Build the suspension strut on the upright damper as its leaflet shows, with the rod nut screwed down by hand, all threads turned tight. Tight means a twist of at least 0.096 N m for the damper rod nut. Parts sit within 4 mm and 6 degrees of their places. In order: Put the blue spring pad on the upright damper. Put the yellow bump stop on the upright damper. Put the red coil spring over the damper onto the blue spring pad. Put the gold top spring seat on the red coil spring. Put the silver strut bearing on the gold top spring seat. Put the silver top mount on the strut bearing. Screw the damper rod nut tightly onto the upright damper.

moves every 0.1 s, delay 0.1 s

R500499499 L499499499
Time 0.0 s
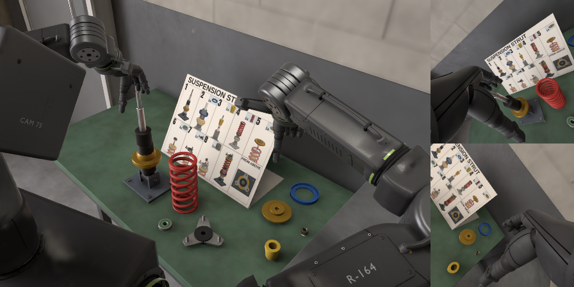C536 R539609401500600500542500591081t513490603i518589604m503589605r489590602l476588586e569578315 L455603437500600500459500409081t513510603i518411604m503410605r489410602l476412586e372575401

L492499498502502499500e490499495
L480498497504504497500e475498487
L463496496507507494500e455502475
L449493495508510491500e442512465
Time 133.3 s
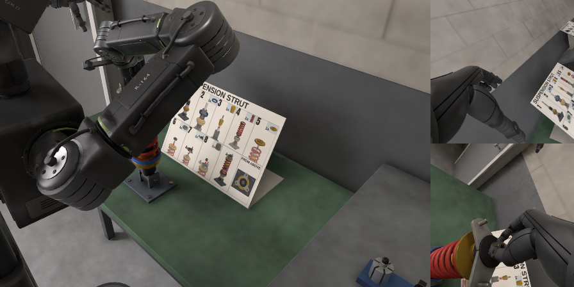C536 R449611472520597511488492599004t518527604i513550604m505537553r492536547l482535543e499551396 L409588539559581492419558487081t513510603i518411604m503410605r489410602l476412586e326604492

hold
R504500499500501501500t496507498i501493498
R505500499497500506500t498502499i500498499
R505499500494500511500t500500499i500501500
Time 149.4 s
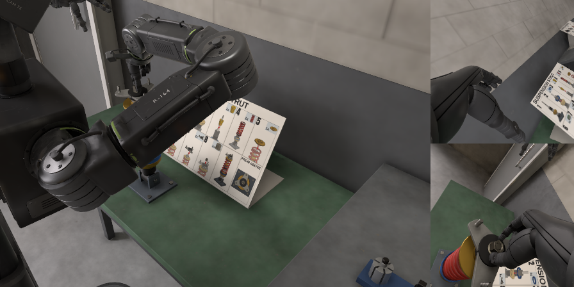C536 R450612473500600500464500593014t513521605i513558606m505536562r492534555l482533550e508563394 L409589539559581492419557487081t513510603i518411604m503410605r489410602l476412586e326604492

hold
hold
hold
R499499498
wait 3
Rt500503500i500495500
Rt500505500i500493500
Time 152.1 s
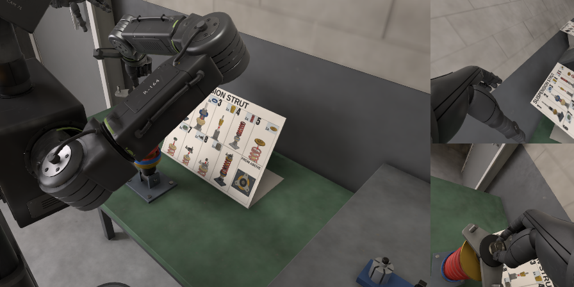C536 R449612472500600500502500600005t506526604i514549606m506538553r492535548l482534544e501553396 L409589539559581492419557487081t513510603i518411604m503410605r489410602l476412586e325604492

R501499498500528499500e477482510
R501499498500520499500
Rt518537480r500501499
hold
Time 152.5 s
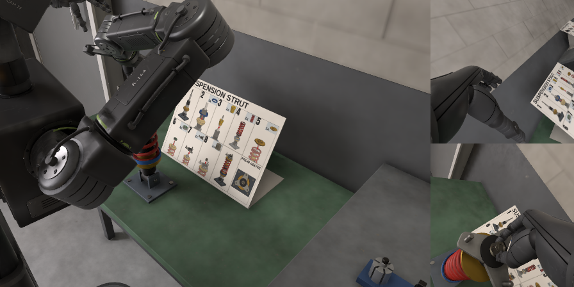C536 R449613473500600500530500595004t503526603i515548605m506538553r491535547l482535543e495549398 L409589539559581491419557487081t513510603i518411604m503410605r489410602l476412586e326604492

Rt521538479i507467478
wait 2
Rt512521493i502481491
Rt500501500i501500500
Rt500499500i500501500
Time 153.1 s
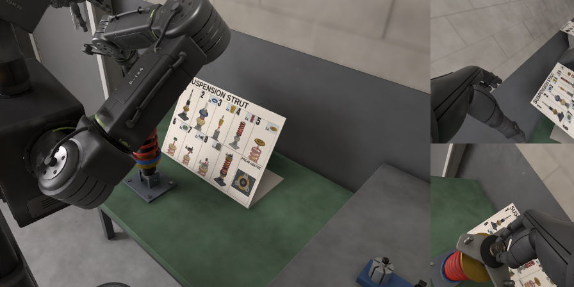C536 R449613473500600500532500595005t503526603i516548605m506538553r491536547l482535543e495548398 L409589539559581492419557487081t513510603i518411604m503410605r489410602l476412586e326604492

Rt500498500i499501500
Rt500498500i499501500
Rt500497499i499501499
Rt504493500i499508499m500499503r500499503l500500501
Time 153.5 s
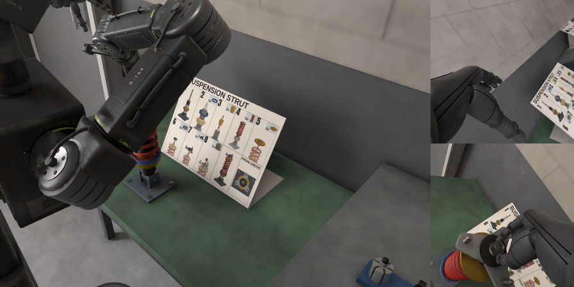C536 R450612473500600500532500595009t502524603i515552606m506538553r491536547l482535543e495548398 L409589539559581492419557487081t513510603i518411604m503410605r489410602l476412586e326604492

Rt507489501i498515499m500499506l500498504
Rt508487502i498519499m500498506r500499506
Rt506491501i499512500m500500505r500499505l500499502
Rt504495500i500504500m500500504r500500503l500500501
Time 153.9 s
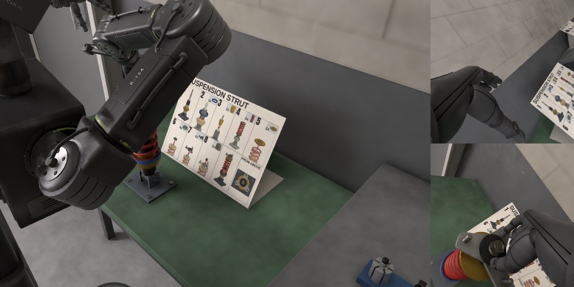C536 R450612472500600500532500595029t510511604i513570605m506536559r492534552l482533547e495548398 L409589539559581492419557487081t513510603i518411604m503410605r489410602l476412586e326604492

Rr500500502l501500501
Rr500500502
Rl500500501
Rl500500501
Rl500500501
Ri499500500l500500501
Rl500500501
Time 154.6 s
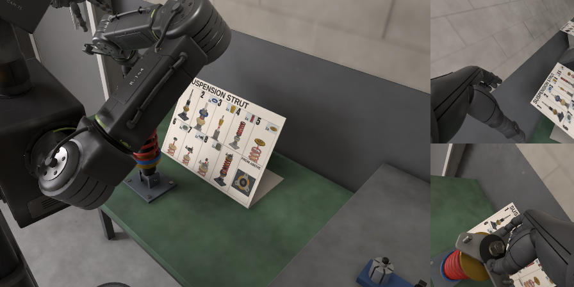C536 R450612472500600500532500595030t512510604i513569605m506536562r492534555l482533549e495548398 L409589539559581492419557487081t513510603i518411604m503410605r489410602l476412586e326604492

R500495498l500500501
R500486498
R502476497
R506468496
R513463494
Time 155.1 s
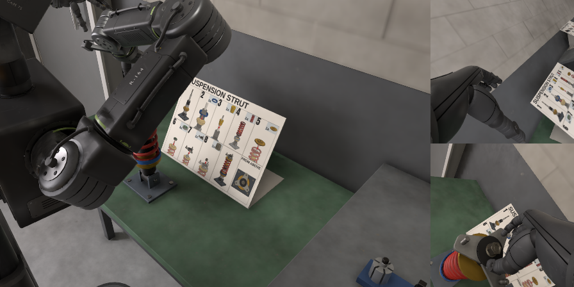C536 R450607472500600500532500595031t512510604i512569605m506536562r492534555l482533549e495547396 L409589539559581492419557487081t513510603i518411604m503410605r489410602l476412586e326604492

R520459492
R523460491e508492477
R521466491
R514475493
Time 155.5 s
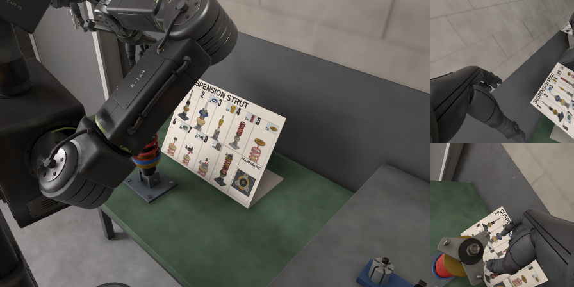C536 R456594470500600500532500595031t512510604i512569605m506536562r492534555l482533550e498544388 L409589539559581492419557487081t513510603i518411604m503410605r489410602l476412586e326604492

R507486496
hold
hold
hold
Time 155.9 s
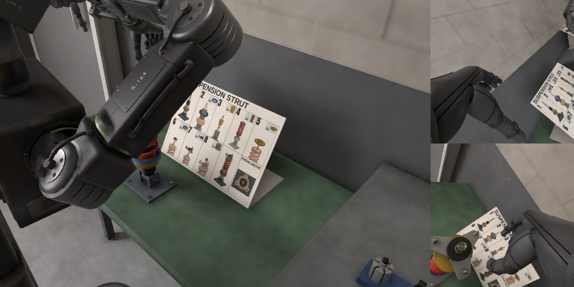C536 R459590469500600500532500595031t512510604i512569605m506536562r492534555l482533550e499544386 L409589539559581492419557487081t513510603i518411604m503410605r489410602l476412586e325604492

hold
R490502499500496500500t500506500i500494500
R480504500500492500500i500489500
R471506502500487500500i500495500
